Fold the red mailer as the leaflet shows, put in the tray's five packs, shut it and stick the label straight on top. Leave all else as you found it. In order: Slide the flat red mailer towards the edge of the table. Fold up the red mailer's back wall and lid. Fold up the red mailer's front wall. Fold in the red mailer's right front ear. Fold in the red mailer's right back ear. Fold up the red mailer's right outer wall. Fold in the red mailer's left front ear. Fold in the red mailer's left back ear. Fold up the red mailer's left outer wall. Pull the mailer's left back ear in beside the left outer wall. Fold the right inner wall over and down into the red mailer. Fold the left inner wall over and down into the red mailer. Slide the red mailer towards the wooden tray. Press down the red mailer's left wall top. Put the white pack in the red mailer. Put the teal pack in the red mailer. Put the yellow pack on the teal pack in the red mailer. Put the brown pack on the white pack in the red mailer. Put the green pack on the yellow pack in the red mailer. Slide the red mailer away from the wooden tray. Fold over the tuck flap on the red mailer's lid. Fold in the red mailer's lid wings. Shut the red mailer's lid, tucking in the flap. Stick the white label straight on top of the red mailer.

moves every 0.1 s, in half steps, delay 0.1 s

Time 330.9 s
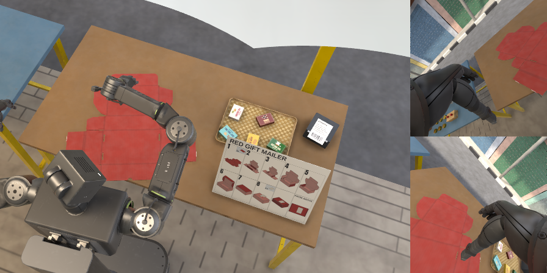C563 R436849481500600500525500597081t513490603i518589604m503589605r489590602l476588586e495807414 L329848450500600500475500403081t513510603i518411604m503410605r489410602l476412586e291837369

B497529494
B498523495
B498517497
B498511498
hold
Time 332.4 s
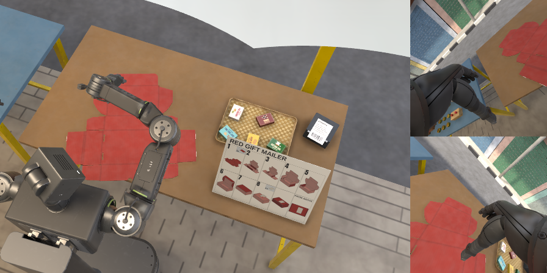C563 R426849482500600500527500596081t513490603i518589604m503589605r489590602l476588586e481807414 L318848454500600500473500404081t513510603i518411604m503410605r489410602l476412586e276837374

hold
E507501
E529504
E562509
E595514
E617518
E620518
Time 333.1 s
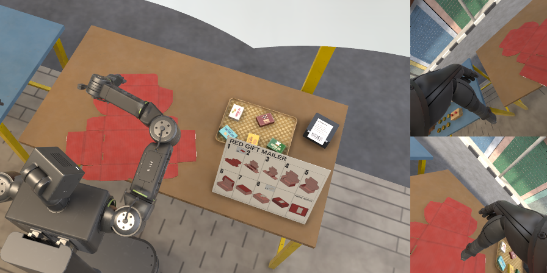C563 R425849482500600500527500596081t513490603i518589604m503589605r489590602l476588586e481807414 L318848454500600500473500404081t513510603i518411604m503410605r489410602l476412586e276837374

E605516
E572511
hold
hold
hold
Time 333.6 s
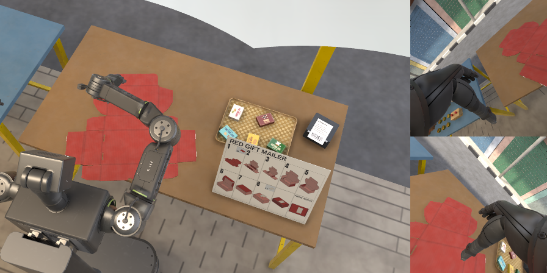C563 R425849482500600500527500596081t513490603i518589604m503589605r489590602l476588586e481807414 L318848454500600500473500404081t513510603i518411604m503410605r489410602l476412586e276837374

hold
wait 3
R499500496498500502500
R491506493496502513500
R473516486491504528500e503514504
R453526478482508548500e509522503
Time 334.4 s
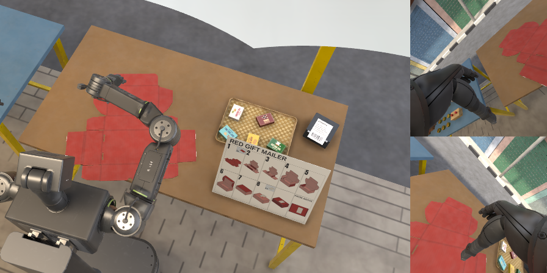C563 R425850482498600499527502596081t513490603i518589604m503589605r489590602l476588586e481807414 L318848454500600500473500404081t513510603i518411604m503410605r489410602l476412586e276837374

R432528471474512570500e514532502
R413522464463520592500e517544503
R400504461451530612500e521554502
R394480464437542629500e524564500
R402446476423554641500e526570498
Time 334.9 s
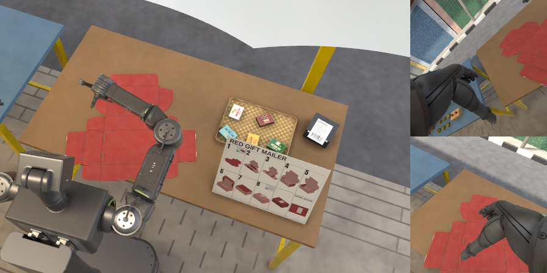C563 R408854476448583482528536589081t513490603i518589604m503590605r489590602l476588586e484814415 L318848454500600500473500404081t513510603i518411604m503410605r489410602l476412586e276837374

R427414501411566652500e531582493
R465392532394576661500e530586489
R518388570379584665500e531594482
R579404606363590668500e532594476
R637444634353590670500e531594470
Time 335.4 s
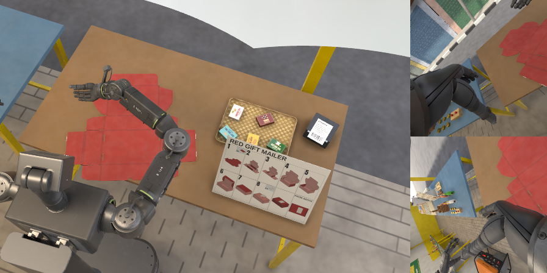C563 R392834478402479503481592535081t513490603i518589604m503590605r489590602l476588586e490830413 L318848454500600500473500404081t513510603i518411604m503410605r489410602l476412586e276837374

R686502644345590669500
R714572633342588666500
R725638605341586662500
R717690566347584657500e522586452
R693722523353580647500e520578450
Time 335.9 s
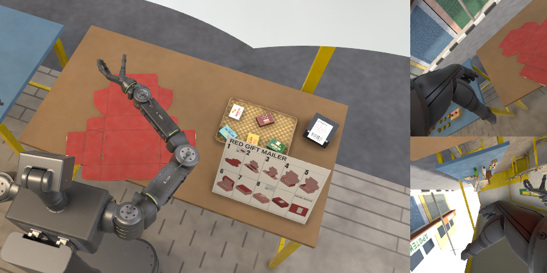C563 R431836510492467594402522500081t513490603i518589604m503590605r489590602l476588586e497849406 L318848454500600500473500404081t513510603i518411604m503410605r489410602l476412586e276837374

R661734480363576636500e516570451
R631726447375572621500
R600702424386566605500
R576670414402558588500
R552634414415550574500
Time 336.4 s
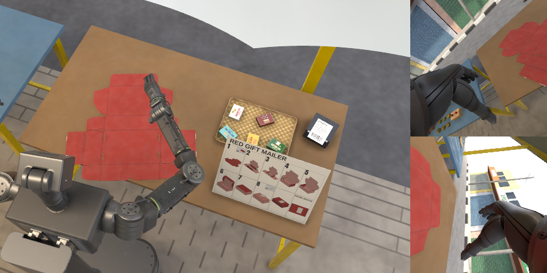C563 R466886507522573565434462565081t513490603i518589604m503590605r489590602l476588586e501862395 L318848454500600500473500404081t513510603i518411604m503410605r489410602l476412586e276837374

R535600423433540558500
R522568439451528543500
R513540459468518526500
R504520477
hold
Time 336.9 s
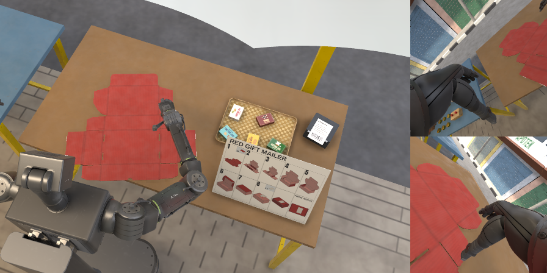C563 R473909490496598519470481593081t513490603i518589604m503590605r489590602l476588586e504867389 L318848454500600500473500404081t513510603i518411604m503410605r489410602l476412586e276837374

hold
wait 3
R502496498
hold
hold
hold
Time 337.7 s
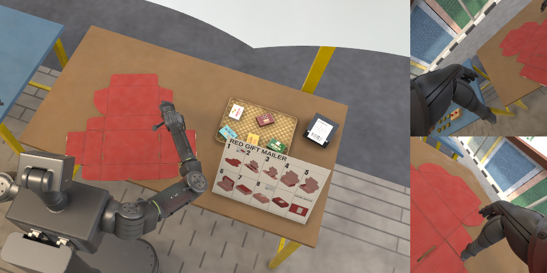C563 R473910489496599517472483594081t513490603i518589604m503590605r489590602l476588586e504867389 L318848454500600500473500404081t513510603i518411604m503410605r489410602l476412586e276837374

R522510500t500502501i500498501m500498500r500498500l500499501 L511514504502500487500t500498501i500502501m500502500r500502500l500501501
R541522503t500507501i500493501m500492500r500492500l500494503 L522530512504498475500t500493502i500504501r500505500l500503502e503526491
R558532504t500511501i500488501m500488500r500488500l500491504 L529542517504498467500t500499501i500502501m500502500r500502500l500501501e507540495
R560534506t500512500i500488500m500488500r500488500 L532546519504498465500t500493502i500503501r500505500l500504502e510550496
R562534505t500512500i500489500m500488500r500488500l501494503 L532546519504500465500t500481502i500509502m500505500e509544492
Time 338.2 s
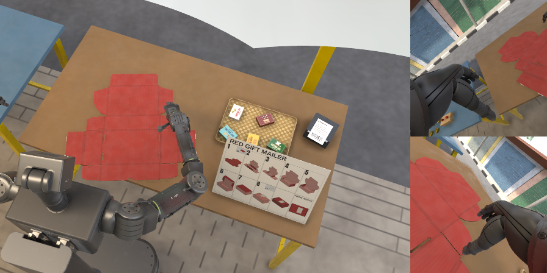C563 R479913490495599516471483594068t513499605i518579606m503580605r490580602l476581589e504867389 L322853456514599501474505404081t513507604i518414605m503412605r490414602l476414587e277840373

R560534506t500505500i500496500m500495500r500495500l501491502 L532548519504498465500t500496500i500504500r500504500l500503501e511546494
R560534504t500507500i500495500m500495500r500495500l500490502 L532548519504498467500i500501499m500505500r500503500l500501500e514550498
R556532505t500506500i500496500m500495500r500495500 L534550520504498467500t500505498i500500499m500505500r500505500l500502501e514550498
R539524503i500496500m500495500r500495500l500496500 L545564527506498462500t500500499i500503499m500505500r500505500l500502501e514544498
Rt500504500i500495500m500495500r500495500l500496500 L555580533507496458500t500495500i500507500m500507500r500505500l500504501
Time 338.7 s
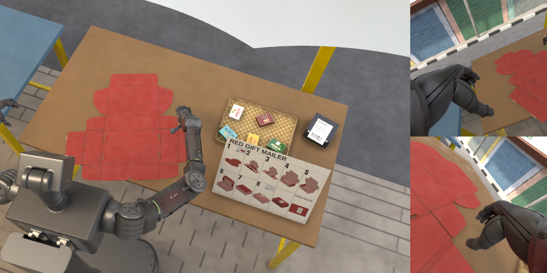C563 R492921492495599516471483594045t513511604i518569605m503569605r490569602l477569592e503867390 L329864461538592504477514404067t513500605i518420606m503420605r490421602l477422591e279851372

R508502499t500504500i500495500m500495500r500495500l500496500 L563592538507494460500i500504500r500505500l500505501
Rt500504500i500495500m500495500r500495500l500496500 L568596539506494466500t500493500i500507500m500507500r500507500l500506501
Rt500504500i500495500m500495500r500495500l500496500 L570596541506494479500t500490500i500505500r500505500l500505500
Rt500504500i500494500m500495500r500495500l500496500 L570596541507494491500t500490500i500506500m500507500r500507500l500505500
Rt500504500i500494500m500495500r500495500l500496500 L572594540507494505500t500491500i500509500m500510500l500504500
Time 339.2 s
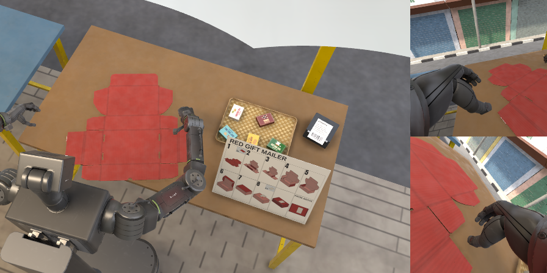C563 R494922492496599517472483594032t513516605i517561606m503561605r490561602l477562592e502867391 L344883470559580509485522404048t513490605i518429605m503429605r490429602l477431592e281856376

R500498498t500504500i500494500m500495500r500495500l500495500 L570594539505494515500t500496500i500507500m500507500r500507500l500506500e525536575
Rt500504500i500494500m500495500r500495500l500495500 L572592540505496528500t500493500i500510500m500509500r500510500l500509500e550580566
R500498498500500502500t500504500i500494500m500495500r500495500l500495500 L572588540505496538500i500505500m500505500r500507500l500506500e573610558
Rt500505500i500494500m500495500r500495500l500494500 L567572535505496540500i500506500m500505500r500505500l500504500e580604551
Rt500505500i500494500m500495500r500495500l500494500 L556556529505496538500t500495500i500506500m500505500r500505500l500505500e572582542
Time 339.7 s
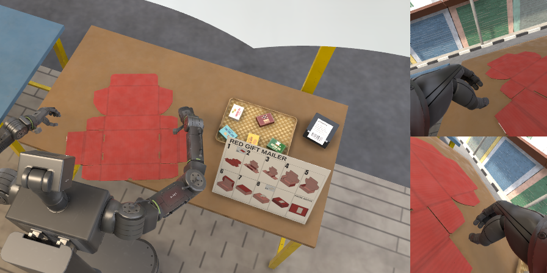C563 R493922492495598517472483594018t513522605i517552606m504553605r490553602l476555592e502867391 L359904479546588513484522404026t513480605i518441605m503441605r490441602l477440592e288866390

Rt500505500m500495500r500495500l500495500 L545546523504496534500t500495500m500505500r500505500
R499498496t500505500m500496500 L540544521504498532500t500495500i500506500m500505500r500505500l500505500
Rt500505500 L540544519504498534500t500494500i500505500m500505500r500505500l500505500
Rt500504499i500498499m500499499 L540544521504498534500t500493498i500504499m500502499r500506500l500506500
Rt501512496i500494497m500496498 L540544519502498536500t502480493i500510496m500506498r500505500
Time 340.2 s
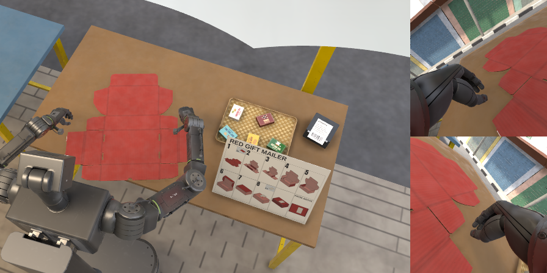C563 R493922492495598517472483594004t513530605i517547606m504547605r490548602l476549592e502867391 L368915485522596515480520404010t513472605i518450606m503449605r490449602l477448592e302880398

Rt499502500i500501500m499500500 L538542520502498534500t500497500i500503500m500504500
Rt499499501m500501501 L528528511502500524500t501491497i500505499m500503500
Ri500502501 Lt499506502i500498501m500500501
Lt500495498i500503498m500502499
Lt502484493i499510496m500505498
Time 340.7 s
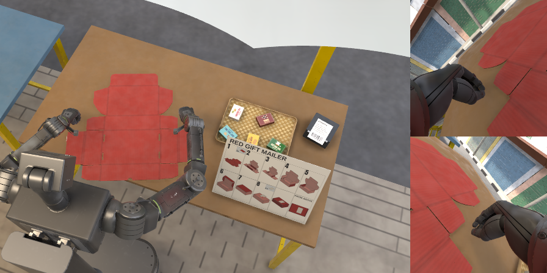C563 R494922492495598517472483594002t512532604i518547605m503547605r490547602l476549592e502867391 L374922488504599517477517404000t513465603i518454605m503453605r490453602l477451592e314887404

Lt500499500i500501500m500501500
Lt501492496i499506498m500502499
Lt500507503i500499501m500498501
hold
hold
hold
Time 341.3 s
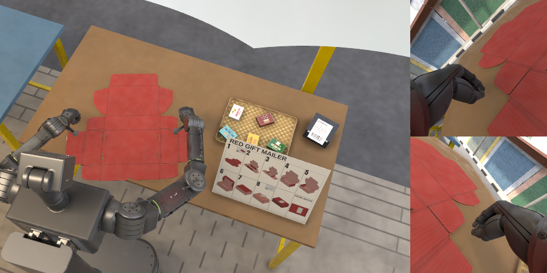C563 R494922492495598517472483594002t512532604i518547605m504547605r490547602l476549592e502867391 L374922488504599517477517404000t512466604i518453605m503454605r490453602l477451592e314887404

hold
R499532494 L499532494
R496562490 L501562492
R494568489 L503566491
R494546487500500498500 L505544491
R488518480 L513520481
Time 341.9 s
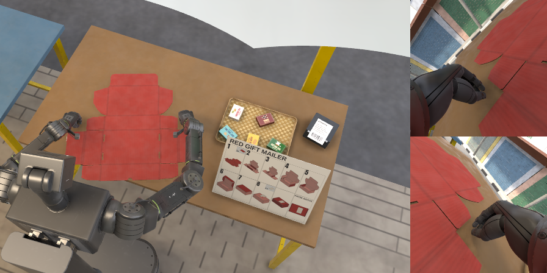C563 R493930491494598517472483594002t512532604i518547605m504547605r490547602l476549592e499870391 L374930488504599516477517404002t512468605i518453606m503453605r490453602l477451592e315889402

R480506469 L520506472
R480502465 L521502468t501502500
R485502470t501497501 L515502471
R492502479t501496501 Lt501504501
Lt501505501
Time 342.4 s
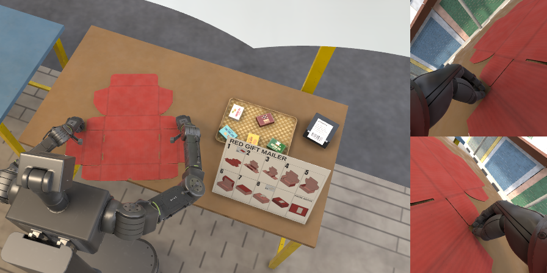C563 R490932486496598517472483594000t512535604i518547605m504547605r490547602l476549592e502872386 L377932483504598517477517404000t512465604i518453606m503453605r490453602l477451592e317891399

Rt502494502 L501500496
Lt502506502
Rt502493502 Lt502506502
Rt502493502 Lt502507502
Rt502492502 B499503499
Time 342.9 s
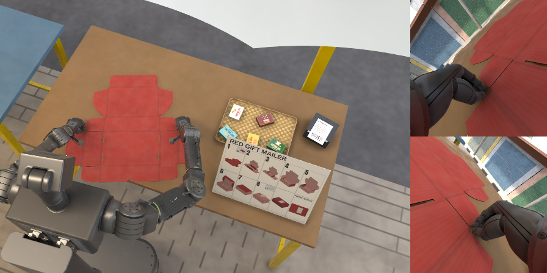C563 R490932485495598517472483594000t512535604i518546605m504547605r490547602l476549592e502872385 L377932482504598517477517404000t512466604i518453606m503453605r490453602l477451592e317891398

L500502498500498500500 B495514494
Rt502492502 Lt501507502 B489529488
Rt502491502 B484542482
Rt502490503 B481549480
Rt503490503 Lt497506501 B481549480
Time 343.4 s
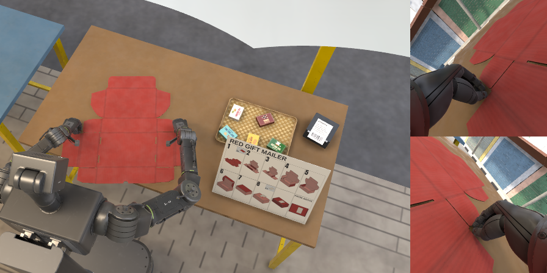C563 R485932481496598517475482595000t512534604i517546605m504547605r490547602l476549592e493872381 L372932482504598517475517405002t516468605i518453606m503453605r490453602l477451592e308891399

Lt496505501 B484542483
Rt503495501 Lt495505501 B490528488
Lt494505501
Rt503498500 Lt493505501
Rt503499500
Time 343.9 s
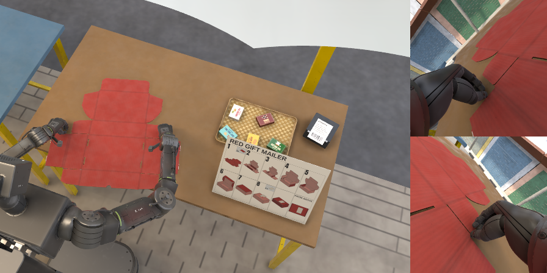C563 R470931475497599517479483596006t512528606i518546605m504547605r490547602l476549592e476872375 L358932481506598516470518406002t516468605i518453606m503453605r490453602l477451592e292892403

Lt495504501
Rt497499500
Rt496499500 Lt499503501
Rt496500500
Rt496501500 Lt498503500
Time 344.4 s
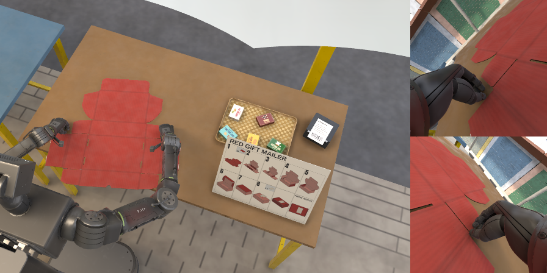C563 R472932475497599517479483596005t516529605i518546605m504547605r490547602l476549592e476872375 L359932481506598517470517406003t512469605i518453606m503453605r490453602l477451592e293891403

Rt496502500
Lt499503500
Rt496501500
Rt496501500
R500500500 L500500500
R503502479500504500500 L503502495500504500500
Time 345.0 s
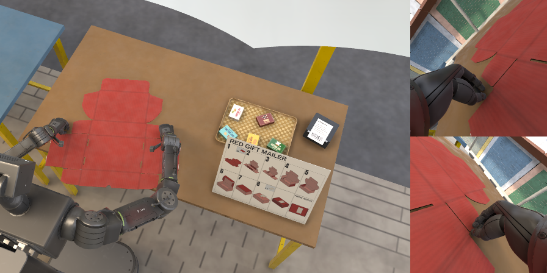C563 R471932475496599517479483596002t513532605i518546605m504547605r490547602l476549592e476872375 L359932481505598516470517406003t512469604i518453606m503453605r490453602l477451592e293891403

R507506447500510500500t497500499 L509506485500512500500t499502501
R504506420500516500500 L510506483500518500500
R499506407500520500500t500498500 L509506485500520500500t501502501
R491506409500522500500t500496501 L505504495500522500500t503504501
R486506413499522502500t501495502 L503504503500522500500t504505502
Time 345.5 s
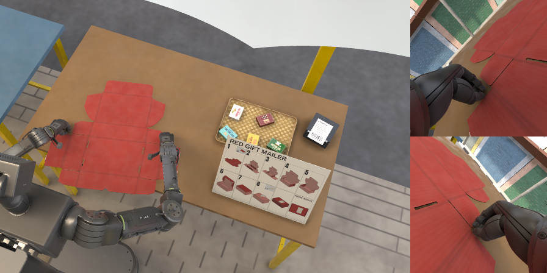C563 R472932463498598518488482598000t510535603i518547606m504547605r490547602l476549592e481874363 L361932479507598516461517409000t509466604i518453606m503453605r490453602l477451592e290890403

R483506418498522501500i500499500 L502504508500524500500t505506502
R482506422498522501500t502494502 L505506511500524500500t505505502
R483504434500522500500 L505506513500522500500t506504501
R486504446500520500500t502494502i500501500 L506508517498518501500
R489504466498514501500t502494501 L506510515498512499500t506500500
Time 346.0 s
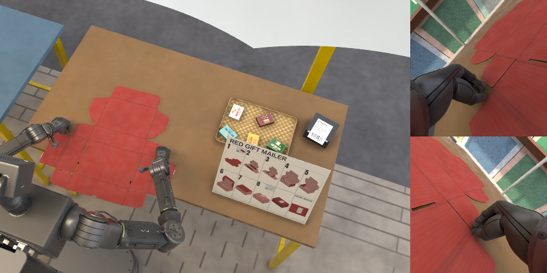C563 R469932447501598518504482598000t511533604i518545605m504547605r490547602l476549592e483878346 L362931481509598515447517417006t511472605i518453606m503453605r490453602l477451592e287886408

Rt502494501 L505510511499508498500t505497500
R501502496 L501506510t504495499
R511496503 L495500514t503494499
R516478500 L489482513t502494499
R520454489t500495501 L479456506t499496499
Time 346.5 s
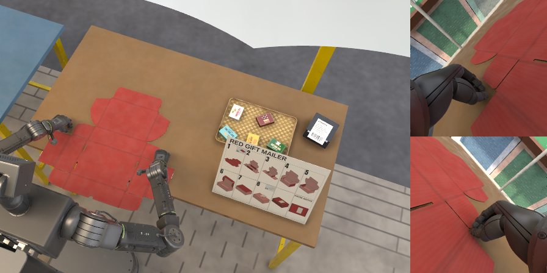C563 R469932444501599517509483598003t514531605i518546605m504547605r490547602l476549592e482879342 L362932484510599514443517420004t516469605i518453606m503453605r490453602l477451592e287884411

R514448482t499500500 L479448497t497498499
R506462484t499503500 L484462494t497500500
Rt499504499
Lt499501500
hold
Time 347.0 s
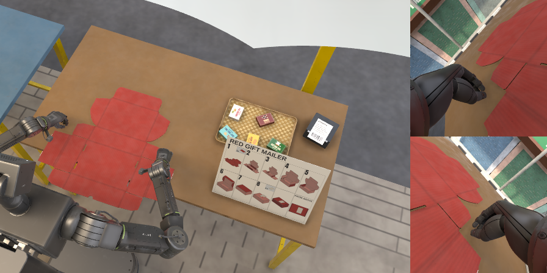C563 R471924442501599517509483598003t513531605i518546605m504547605r490547602l476549592e486875339 L359924484510598514443518420002t513468605i518453606m503453605r490453602l477451592e283880412

hold
hold
hold
hold
L499500498
R498500499
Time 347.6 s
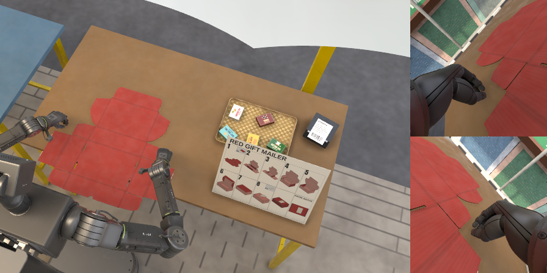C563 R471925442501599517509483598002t513532604i518546605m504547605r490547602l476549592e486874340 L359925484510598514443517420002t513468604i518453606m503453605r490453602l477451592e283880412

hold
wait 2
R502490501497504511500t500499500i500502500m500502500r500501500l501502500 L522494465496498491500t499504500i500497500m500496500r500496500l500496500
R505482505493510522500t500497500i500504500m500503500r500503500l501503500 L547490434491496480500t499503500m500497500r500497500l500497500
R508474508492512531500m500503500l500503500 L565486409489496472500t500507500i500493500m500493500r500493500l500494500
R508474508490514534500t500497500i500503500m500503500r500503500l500503500 L570484403488496470500t500503500i500497500m500498500r500498500l500498500
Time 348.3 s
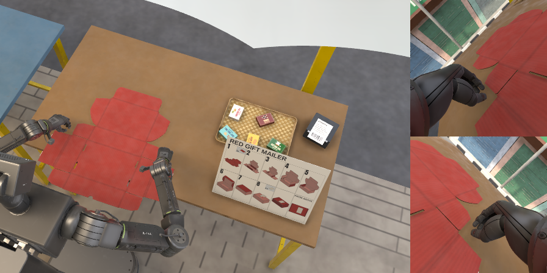C563 R471923443494599515513486598006t513530604i518549605m504549605r490549602l477551592e486874340 L364924478517598511445519418008t513471604i518451606m503450605r490450602l477448592e283881410

R508474508491514535500t500497500i500502500m500503500r500503500l500503500 L571484401488498468500t500507500i500493500m500494500r500494500l500494500
R506476509489514536500t500497500i500503500m500503500r500503500 L571484401486498469500t500503500i500498500m500498500r500498500l500498500
R506474509491514535500t500497500i500503500m500503500r500503500l500503500 L570486403486496469500t500507500i500493500m500493500r500493500l500493500
R506474509488512534500t500497500i500503500r500503500 L572486403486496471500t500502500i500498500m500498500r500498500l500497500
R506474509490512534500t500497500i500503500m500503500r500503500l500503500 L571486401488496468500t500507500i500493500m500493500r500493500l500493500
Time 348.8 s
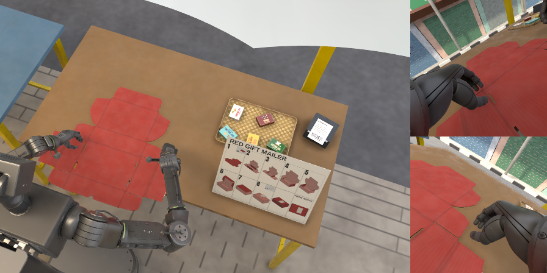C563 R472918445470595509526499597015t512526604i518553605m503553605r490554602l477555592e488871344 L380920457538592503452522415023t513479604i518442606m503443605r490442602l477441592e286890398

R506476509490512534500t500497500i500503500r500503500l500503500 L571486401488498468500t500502500i500498500m500498500r500498500l500498500
R506476509490514534500t500497500i500503500m500503500r500503500l500503500 L570486401488498468500t500507500i500494500m500493500r500493500l500494500
R506476509488514534500t500497500i500503500m500503500l500503500 L571490405486496471500t500502500i500498500m500498500r500498500l500498500
R506476509488514534500t500497500i500503500m500503500r500503500l500503500 L579506422486496471500t500507500i500494500m500493500r500493500l500493500
R506476507488514534500t500497500 L588528440489496472500t500508500i500493500m500493500r500493500l500493500e566526446
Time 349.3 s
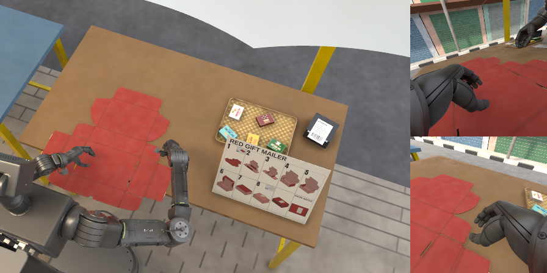C563 R473912447447585505533515593024t512521604i518558605m503558605r490558602l477560592e488870347 L396917436558581496460524412035t512485604i518436606m503436605r490436602l477434592e295898382

R506478507490514534500t500497500i500503500m500503500r500503500l500503500 L595546459489498472500e573524463
R506476509490514534500t500497500m500503500 L593556470489498474500e575520472
R504478509490514534500t500497500i500503500m500503500r500503500l500503500 L571556480493498481500t500501500e563514480
R506476507490514534500t500497500m500502500l500503500 L546550486
R504476507490514534500t500496500i500503500m500503500r500503500l500503500 L519540493
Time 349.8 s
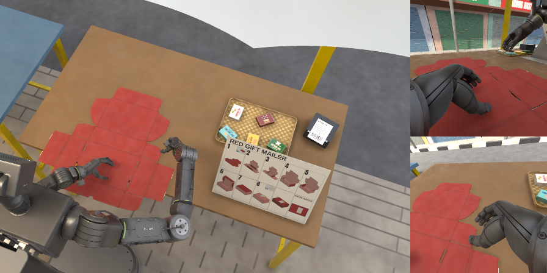C563 R474907449428569506537531588032t512517604i518562605m503562605r490562602l477564592e488870351 L415927428572569492466524409050t512492604i518430606m503430605r489429602l477427592e310903372

R502476508490512534500 L505530497
R502476508488512534500t500497500i500504500m500504500r500504500l500503500 L498518499506500498500
R504480507488512534500r500503500 L497514497514500496500l500499500
R506480509489514536500t501497500i500503500m500503500r500504500l500504500 L498514494523500492500
R506480509491514535500r500502500 L498512494530500490500t495502500r498501500l499499499
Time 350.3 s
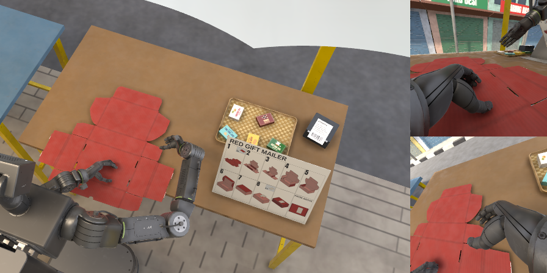C563 R475902451413549508535547581041t512513604i518567605m503567605r489567602l477568592e487870354 L417930427574567495467529410048t516490604i518430606m503430605r491428602l477426592e313903371

R506478509490514534500t500496500i500503500m500503500r500503500l500503500 L498514492536500487500t494503500
R504480507490514534500t500498500i500502500m500502500 L498514492540500486500t493503500l499499499
R504478507488514534500t500496500i500504500m500504500r500504500l500503500 L498516492542498485500t492503500r498501500l500501500
R504480507488514534500t500498500i500502500m500502500r500502500l500501500 L498516494544498485500t491504500
R504480507488514534500t500496500i500504500m500504500r500504500l501502499 L499516496544498485500
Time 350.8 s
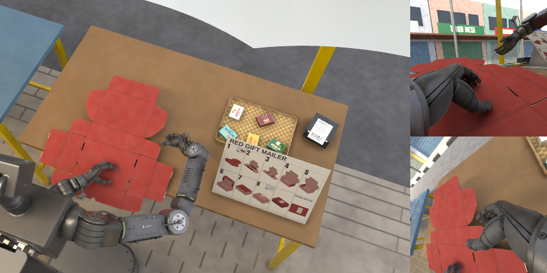C563 R476897452405526515529562573050t513508604i518571605m503571605r489572602l476574592e486871357 L416931426580558512471556422048t516490604i518430606m503430605r490428602l477426591e314903364

R503480510490514534500t500498500i500502500m500502500r500501500 L499516498544500485500t490505500
R503478510490514534500t500496500i500504500m500504500r500504500l500504499 L499516498542500487500
R503480510490512532500 L500516500540500488500t490505500r498502501
R502486506491508523500 L498516501536500489500t489505499
L499516502530500488500
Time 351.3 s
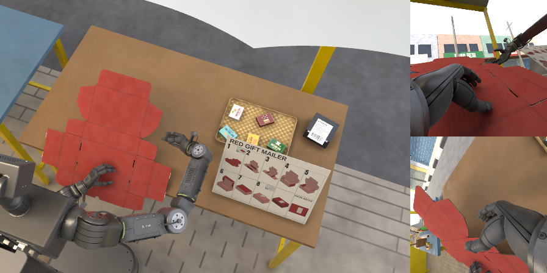C563 R477891454403504523519573566059t513504604i518575605m503575605r489576602l477577591e485872359 L416932424586542528479580444048t515490605i518430606m503430605r489428602l477427591e319903361

L500514506519500493500t489506499
Lt488507499
Lr499503500
L503508510t488508498r499504500
R499502504
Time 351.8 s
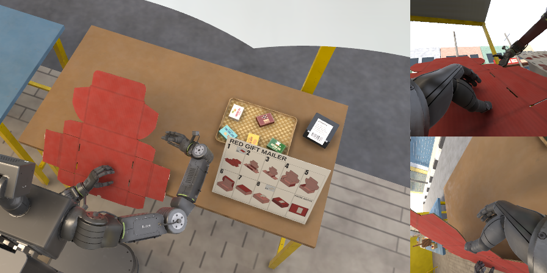C563 R477891454403501524517574565059t512503604i518576605m503576605r489576602l477577591e484872359 L416932424588535533483587453048t514490605i518430606m503430605r489428602l477427591e322903362

R495500505t500504500i500497500m500497500r500498500l500497501 Lt487508498
R467494509503500497500t500507500i500494500m500495500r500496500l500495501e501504489 Lt487508498
R438490514505500495500t500509500i500492500m500493500r500493500l500493501e500508484
R415490522505500495500t500505500m500489500r500489500l500490500 Lt486508498r499504500
R408494528t500506500i500493500m500493500r500488500l500495500
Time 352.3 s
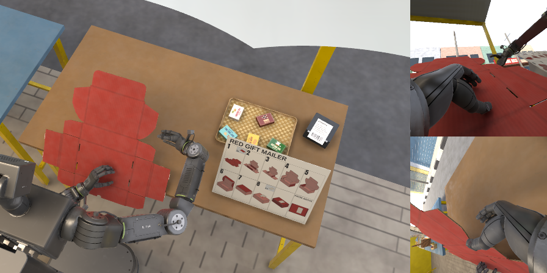C563 R470890456403502525519573566046t513511604i518569605m503569605r489571602l477570592e484872358 L416932424588535533483587453048t514491604i518430606m503430605r489428602l477427591e322903362

R407498532t500505500m500495500r500495500l500496499 Lt486509498
R413502531i500495500m500495500r500495500l500497500
R438502524t500503500i500495500m500495500l500496500
Rt500503500i500496500l500497500 Lr499504501
Rt500501500i500499500m500499500l500498500 Lt485509497
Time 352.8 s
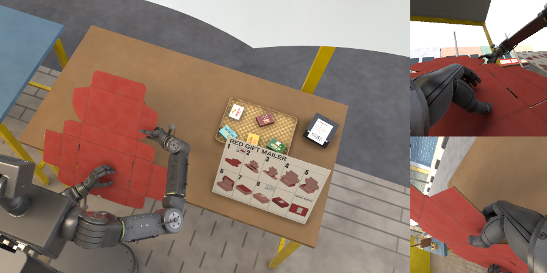C563 R453889461403503524519572567031t513517604i518560605m503559605r489560602l477562592e481876360 L416932424588535533483587453049t514491604i518430606m503430605r489429602l477427591e322903362

Rt500504500i500498500m500498500r500494500l500494500
Rt500501500m500497500r500497500l500498500
Rt500504500i500495500m500495500r500494500l500495500 Lt496502500i500501500m500501500r500501500
Rt500504500i500495500m500494500r500494500l500494500 Lt499495501i500504500m500502500
Rt500504500i500495500m500494500r500494500 Lt500490500i499506499m500503500r500501500
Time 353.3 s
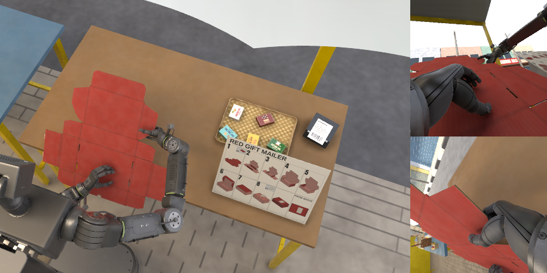C563 R453889461403503525519572567022t513520604i518556605m503555606r489554603l476557592e481876360 L416932424588535533483587453048t513491604i518430606m503430605r490428602l477427591e322903362

Rt500504500i500495500m500494500r500494499l500494500 Lt499490500
Rt500504500i500495500m500494500r500494500l500494500 Lt498494500i500501500m500501500
Rt500504500i500495500m500494500r500499500l501494500 Lt496501500i500498500m500499500r499502500
Rt500505500i500495500m500494499l501494500 Lt496504500i500497500
Rt500505500i500495500m500499499 L500504506t496505500i500497500m500498500
